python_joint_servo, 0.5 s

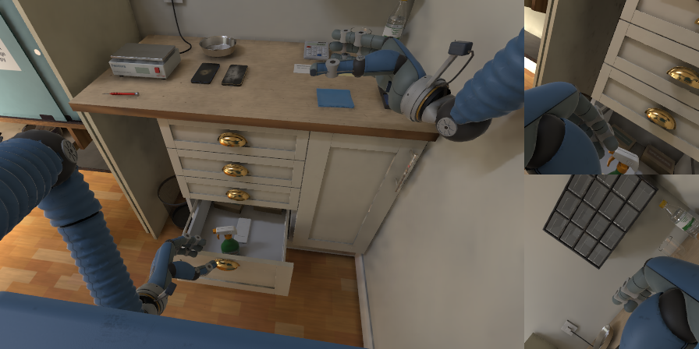R joints 132 6 5 113 -40 70 94, 765 -57 915, 28 96 -4, 96 -28 1, 154, tips 26 -17 196, 37 167 199, 7 168 200, -22 168 194. L joints 71 24 14 107 -24 91 43, 501 266 335, 54 -57 -61, -74 -67 -2, 61, tips 27 -31 198, 37 -118 200, 7 -118 199, -22 -119 194. Torso joints 200. Head 8 46. Camera 99 13 1179, 68 10 -72, 14 -99 0
right.servo_j([2.301, 0.099, 0.083, 1.973, -0.701, 1.215, 1.642])
right.gripper.move(0.154)
right.move_thumb(0.026, -0.017, 0.196)
right.move_index(0.037, 0.167, 0.199)
right.move_middle(0.007, 0.168, 0.200)
right.move_ring(-0.022, 0.168, 0.194)
left.servo_j([1.236, 0.427, 0.247, 1.870, -0.417, 1.582, 0.743])
left.gripper.move(0.061)
left.move_thumb(0.027, -0.031, 0.198)
left.move_index(0.037, -0.118, 0.200)
left.move_middle(0.007, -0.118, 0.199)
left.move_ring(-0.022, -0.119, 0.194)
torso.move(0.200)
head.move(0.140, 0.801)

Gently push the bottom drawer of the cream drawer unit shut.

right.servo_j([2.299, 0.098, 0.084, 1.971, -0.699, 1.213, 1.642])
left.servo_j([0.991, 0.401, 0.354, 1.675, -0.372, 1.646, 0.828])
left.move_ring(-0.022, -0.118, 0.194)
